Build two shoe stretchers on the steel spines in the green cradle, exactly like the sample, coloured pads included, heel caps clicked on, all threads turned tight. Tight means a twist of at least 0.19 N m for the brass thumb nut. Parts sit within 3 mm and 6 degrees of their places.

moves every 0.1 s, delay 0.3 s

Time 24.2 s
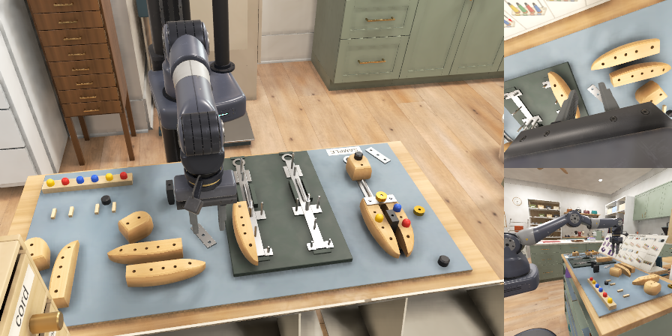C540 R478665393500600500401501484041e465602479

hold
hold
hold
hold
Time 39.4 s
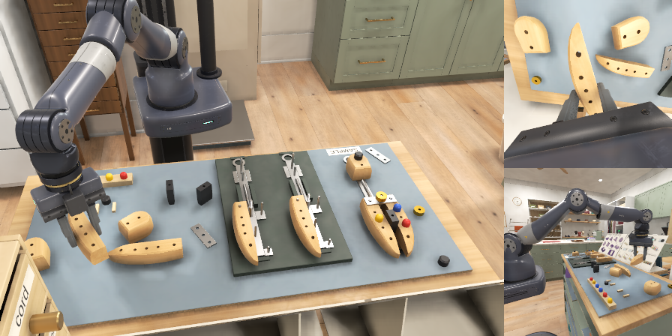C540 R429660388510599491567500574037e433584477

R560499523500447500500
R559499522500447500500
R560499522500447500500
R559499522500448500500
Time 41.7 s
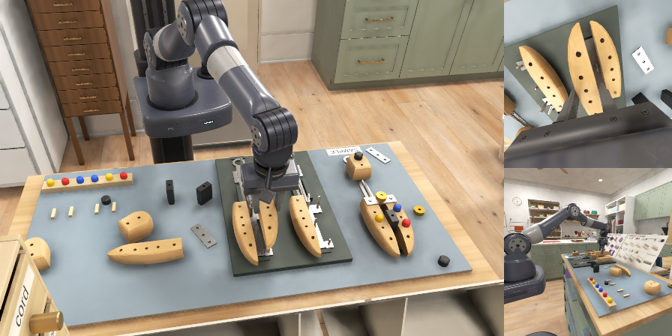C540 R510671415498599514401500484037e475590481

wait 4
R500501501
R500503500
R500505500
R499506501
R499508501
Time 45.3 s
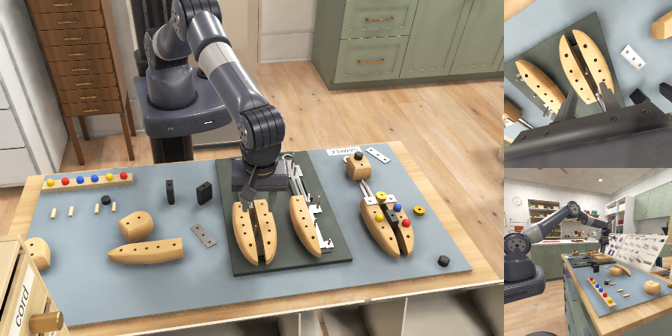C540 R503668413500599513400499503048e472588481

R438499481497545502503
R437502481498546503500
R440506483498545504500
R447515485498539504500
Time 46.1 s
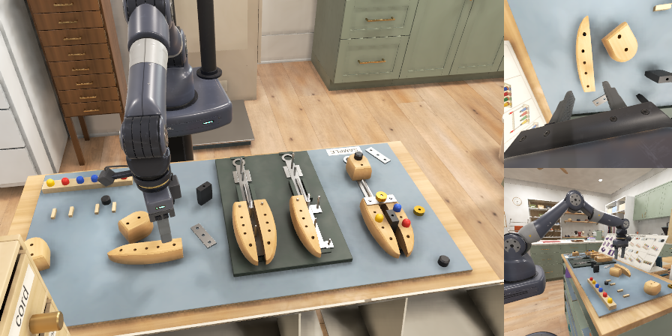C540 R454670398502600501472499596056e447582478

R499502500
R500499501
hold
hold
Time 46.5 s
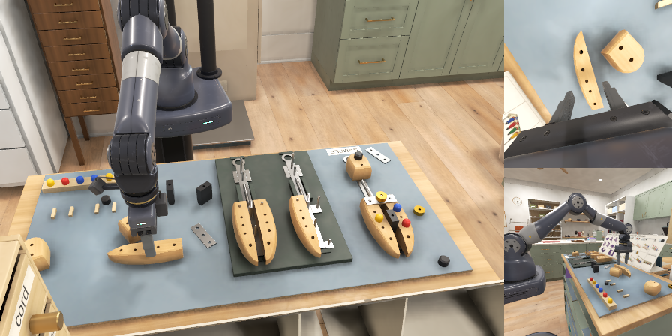C540 R449677397500600501485499599056e444586475

hold
hold
hold
R501499501
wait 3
R500509501
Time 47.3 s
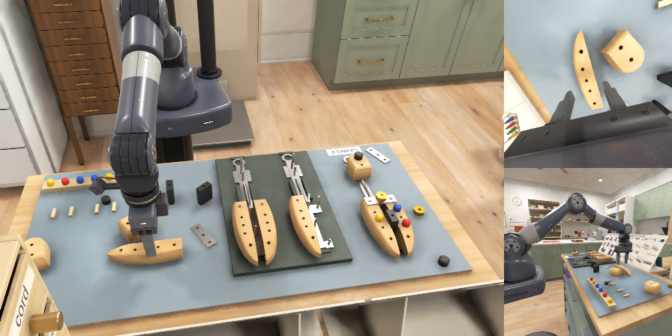C540 R450677397500600501484499599056e445586475

R500519501
R500522501
R499520501499500500500
R499512501
hold
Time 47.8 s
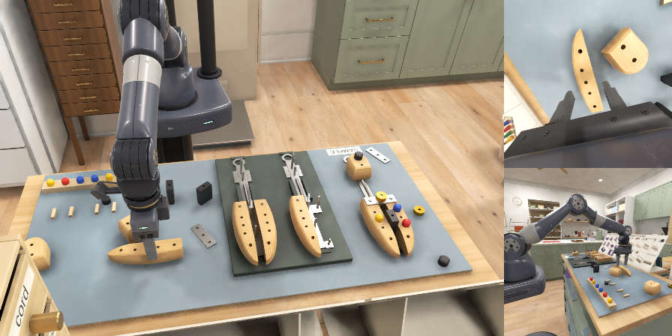C540 R450681397500600501484499599056e445588474

hold
R500499501500500500475
hold
hold
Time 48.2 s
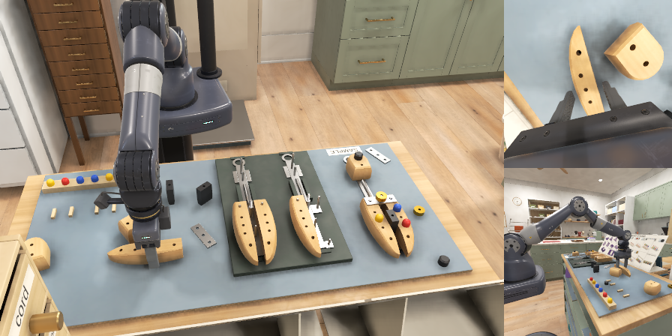C540 R450687397500600500484500599056e445590473

hold
hold
hold
hold
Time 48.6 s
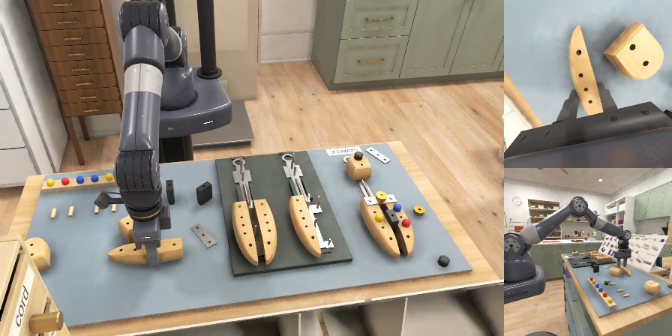C540 R450687397500600501484499599038e445590473

hold
R501488501
R504476502500498500500
R516465505500492500500
R529460509500486500500
R543461512500480500500
R552466515500475500500
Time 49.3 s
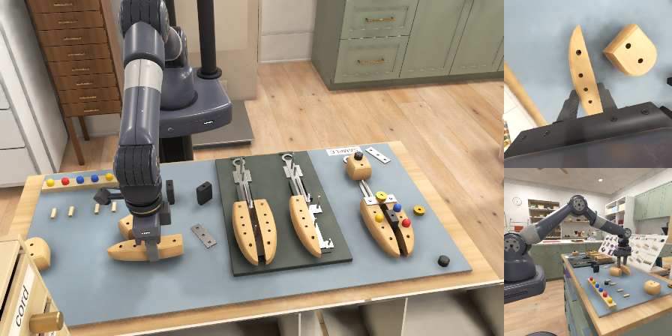C540 R451682397500600500483500599037e445587474

R557475516500472500500
R559480516500471500500
R560485516500471500500
R562488517500470500500
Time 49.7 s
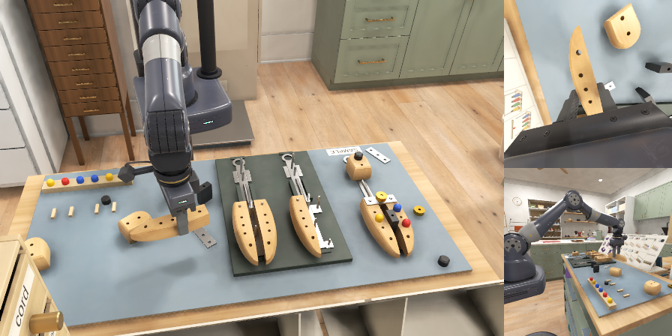C540 R468666401500600500456500590037e453580481

R562493517500470499500
R562496517501470499500
R562498517500470500500
R562500517500470500500
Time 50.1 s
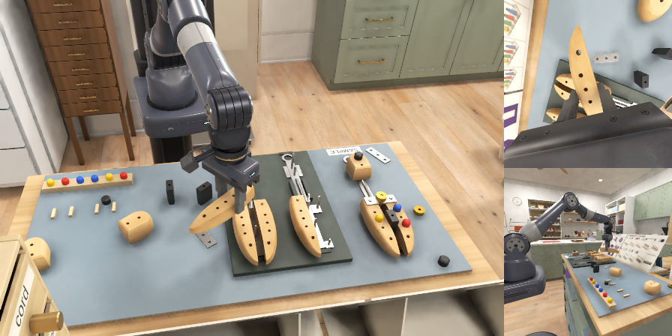C540 R495660408499600500421499562037e465579485

R560502517500471499500
R556507516500473499500
R545515513500478500500
R531523509500485500500
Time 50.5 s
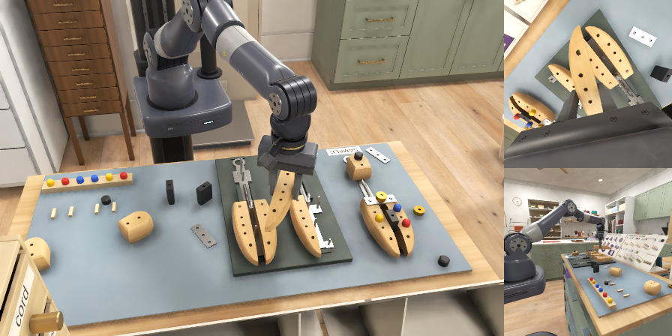C540 R523659415499600500402499520037e479586486

R514523504500493499500
R505519502500497499500
R499510500
hold
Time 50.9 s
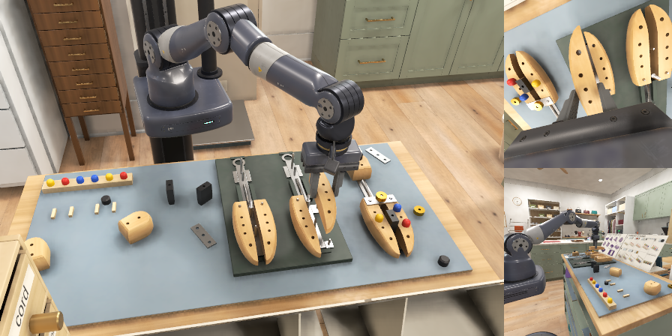C540 R543666420499600501401499487037e490598486

hold
hold
hold
hold
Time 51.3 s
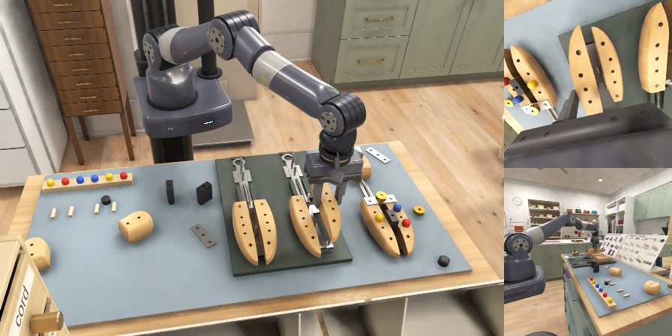C540 R544671420500600501401500485037e492600486

R498498500
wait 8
R499501501
R499502501
R499504501
R499505501499500500500
R499508501
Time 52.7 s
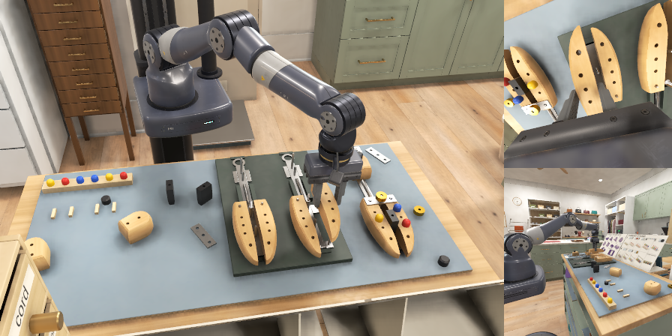C540 R544672420500600501401500485037e492600486

R499510501
R498513501
R498514501
R499514500
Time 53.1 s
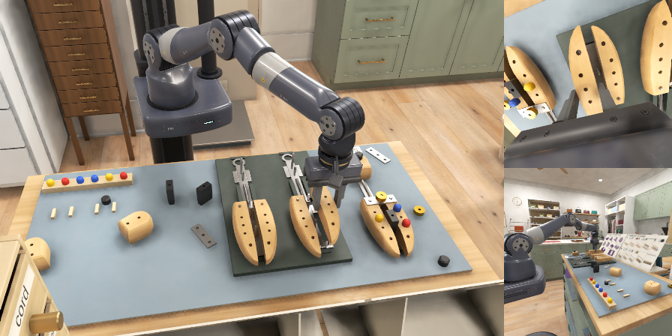C540 R544675420500600500401500485037e492600486

R499513500
R499507500
hold
hold
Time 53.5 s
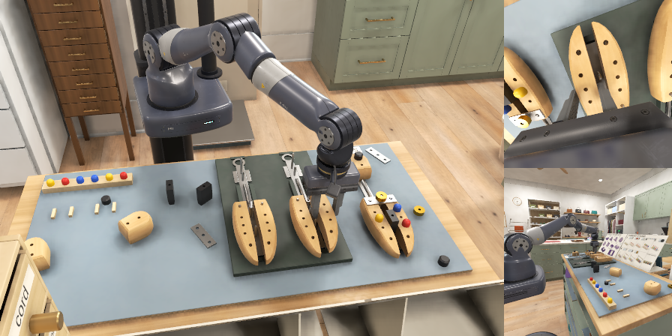C540 R544681420500600500401500485037e492602485

R498500501500500500510
R498500501500500500504
hold
hold
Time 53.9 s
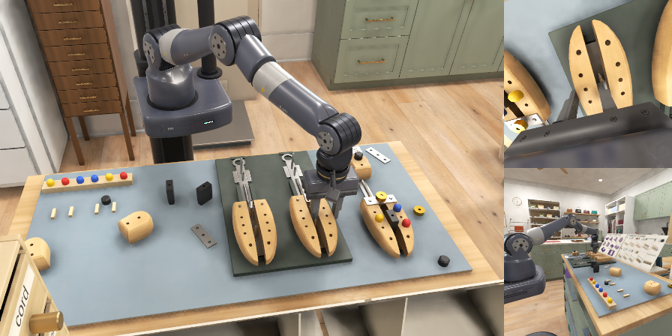C540 R544683420500600500401500485037e492603485

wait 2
R499489501
R499478500
R495469500
R488468499500500500503
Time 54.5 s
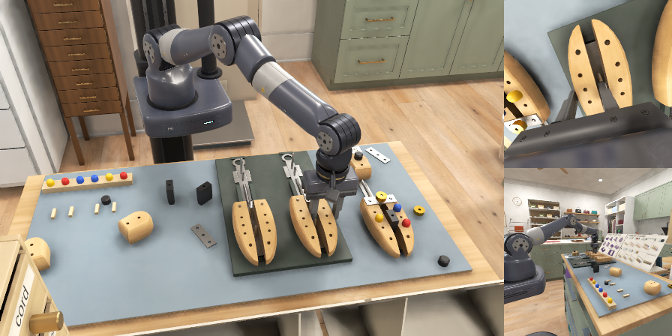C540 R544683420500600500401500485041e492603485

R473471497500499500500
R459479494500498500507
R446487492500498500500
R440495491500498500503
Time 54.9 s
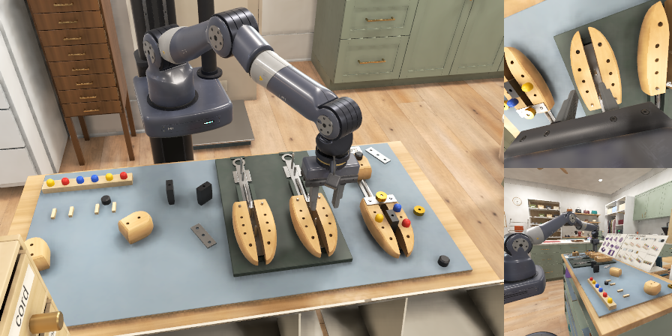C540 R542672420500600500401500485041e490597486

R438498491500497500500
R436499491500497500504
R437499491500498500500
R436499491500498501503
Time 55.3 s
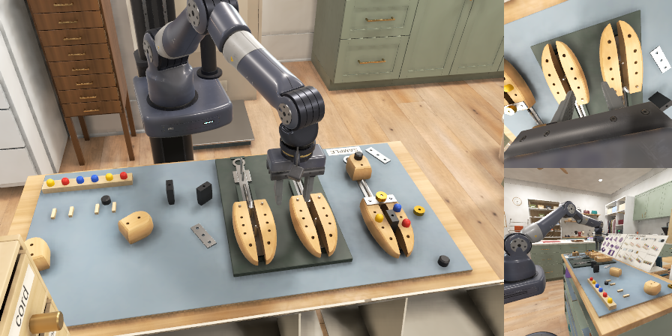C540 R517666416500600500402500481051e475582487

R437499491500498501500
R437499491500497500504
R439499491
R439499491500498501503
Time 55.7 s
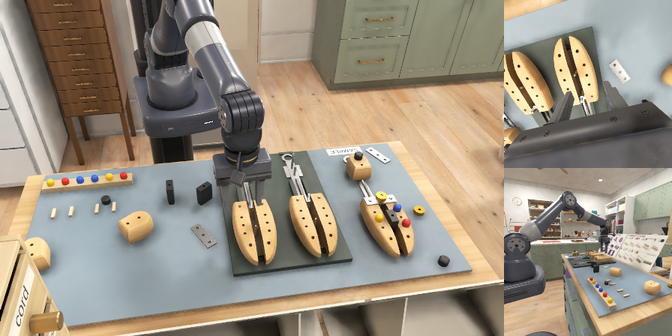C540 R494666413500600500402500478058e464577487

R438499491500498501500
R438499491500497500504
R437499491500497500500
R438500491500498500503
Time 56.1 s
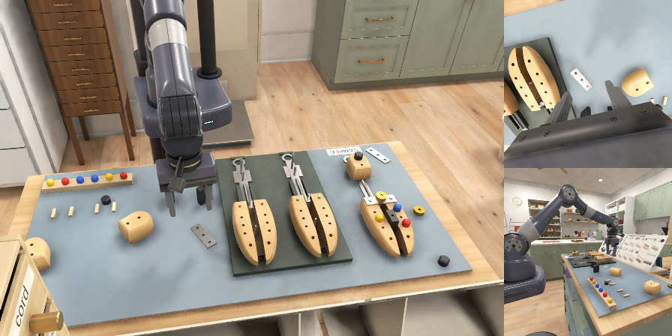C540 R463666408500600500403500474065e449574485

R437500491500498501500
R439499491500498501500
R437499490499498500500
R439500491500497500500
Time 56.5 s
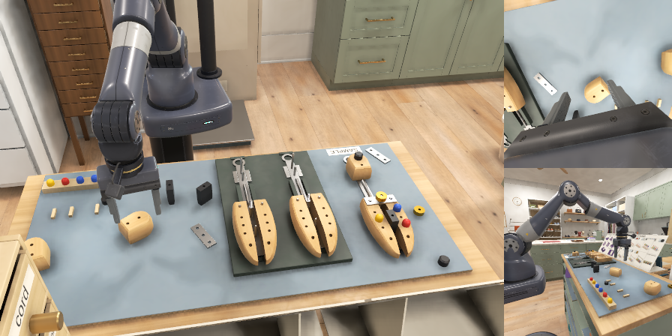C540 R439666404501600501404501471072e439575483

R438500491500497501500
R441502491500498501500
R447509493
R457517494499499500500
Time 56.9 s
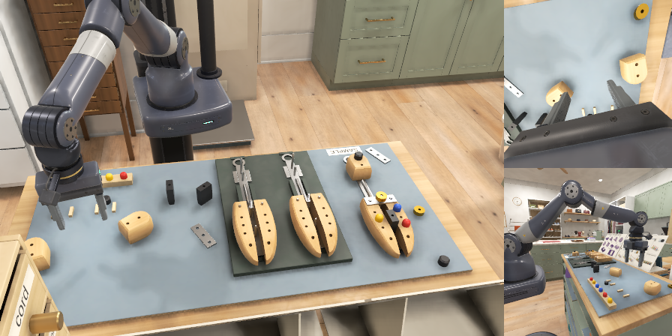C540 R409666400501600501406501467072e423583479

R474519496
R488517499500499501500
R496510500
hold
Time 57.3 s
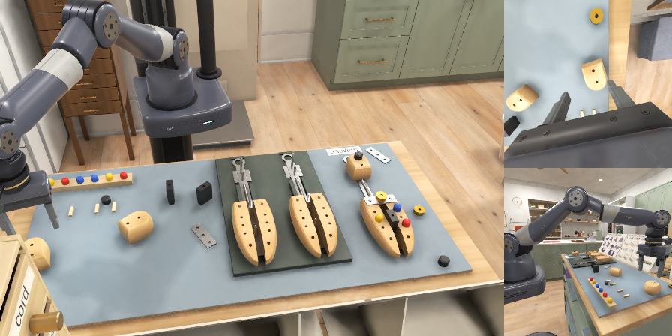C540 R389670397501600500406501465072e415591475

hold
R501499502
hold
hold
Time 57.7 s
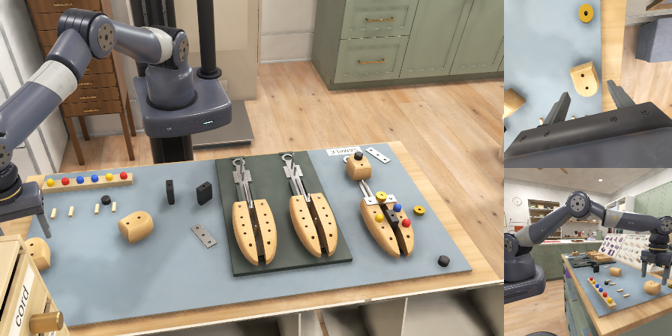C540 R386675396500600501407500464072e413595474

hold
hold
R501499501
R502499501
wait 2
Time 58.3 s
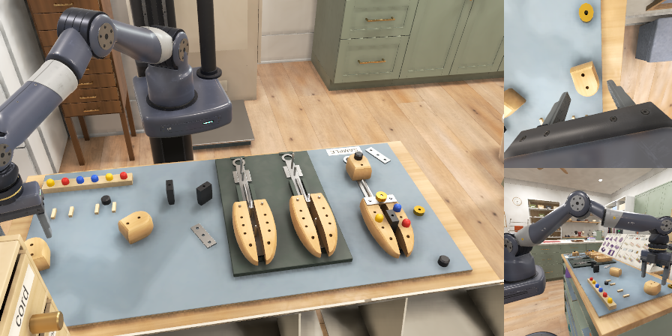C540 R386675396500600501407500464072e413595474

hold
R500507501
R500515501
R500521502500500499500
R500522501
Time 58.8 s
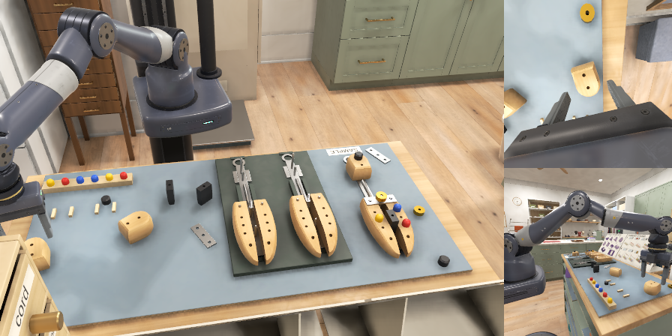C540 R386675396500600500407500464072e413595474

R500520501
R501517501
R501509501
R500502501
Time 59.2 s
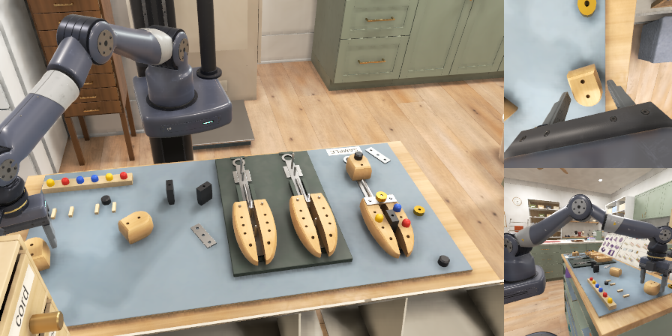C540 R386685396501600501407501464072e413598472

hold
R500499501500500500477
hold
hold
hold
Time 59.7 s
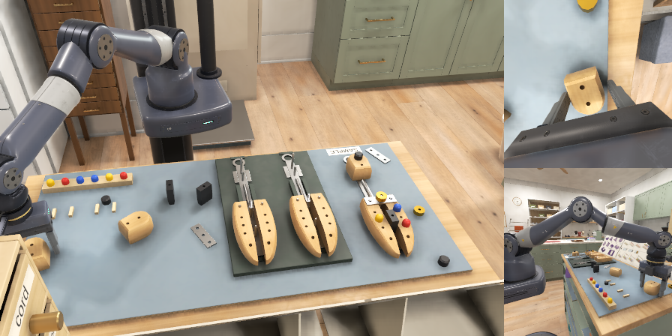C540 R386689396501600501407501464072e412600472

hold
hold
hold
hold
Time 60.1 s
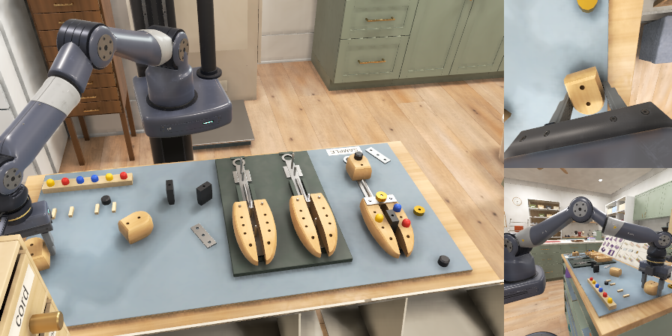C540 R386689396501600501407501464055e412600471

R502489502
R505479504
R515470510
R526467518500501500500
R538467524500502500500
R546473529500503500500
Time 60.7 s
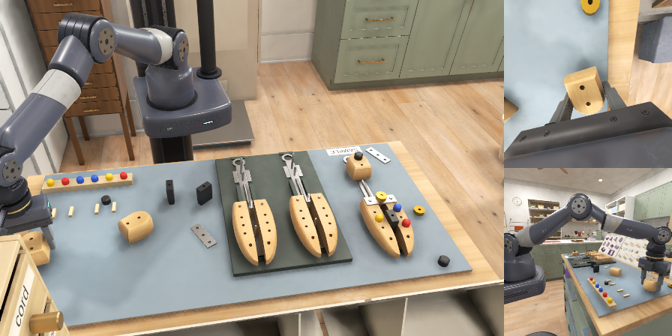C540 R389681398501600501407501464055e414594474

R549480531500503500500
R551484532500503500500
R551488533500503500500
R551491533501503499500
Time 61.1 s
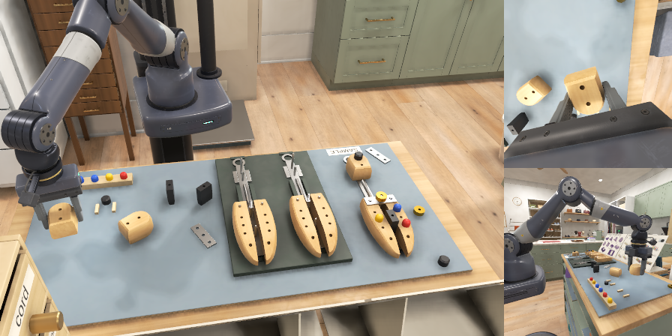C540 R408670409500600500405500468055e425575485

R551494532501503499500
R552496532500503500500
R552497533500503500500
R551498532500503499500
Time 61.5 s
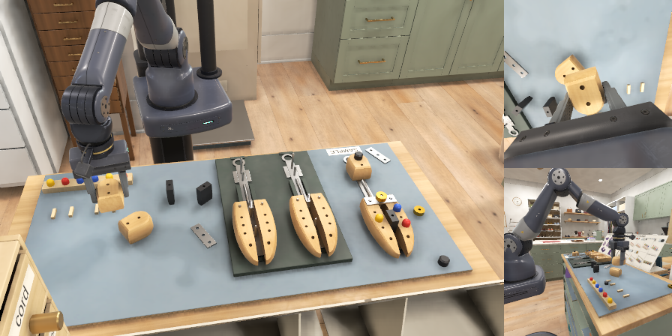C540 R428666421500600500404500472055e433566494

R551499532500503499500
R551499532500503499500
R552499533501503499500
R552500533501503500500
